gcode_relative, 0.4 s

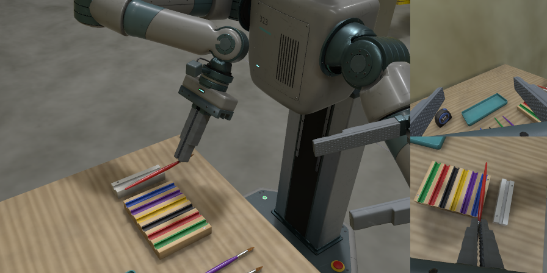R 460 90 933, 50 6 -86, 12 -99 0, 5. L 455 487 1165, 87 -44 -22, -46 -89 -3, 128. Camera 818 734 1536, -44 -67 -60, -84 54 0

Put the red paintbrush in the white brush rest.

T1 G91 G1 X4.9 Y-30.1 Z-17.4 A0.0 B0.2 C-2.4 S0.0
